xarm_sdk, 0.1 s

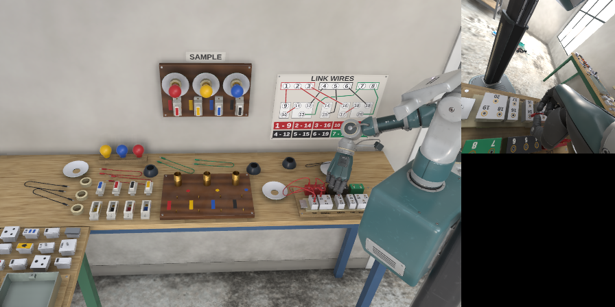R 367 -222 918, -2 5 -100, -48 88 5, 1, tips 18 35 106, 18 59 108, 6 43 74, -10 40 66, -22 39 60. Base. Camera -174 768 1916, 59 -51 -63, -63 -77 3
arm.set_servo_cartesian([366.7, -222.0, 918.4, 177.2, 0.3, -151.2])
arm.set_gripper_position(11)
arm.move_thumb(17.9, 34.8, 106.1)
arm.move_index(18.2, 58.9, 107.9)
arm.move_middle(5.9, 43.1, 74.0)
arm.move_ring(-9.6, 40.4, 66.4)
arm.move_little(-21.7, 38.6, 59.8)
base.move(0.0, 0.0, 0.0)

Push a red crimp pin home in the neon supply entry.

arm.set_servo_cartesian([365.5, -221.2, 914.9, 177.2, 0.4, -151.2])
arm.set_gripper_position(0)
arm.move_thumb(17.9, 38.8, 106.2)
arm.move_index(19.2, 53.9, 107.9)
arm.move_middle(5.8, 43.3, 74.4)
arm.move_ring(-9.6, 40.4, 66.5)
arm.move_little(-21.5, 38.6, 59.8)
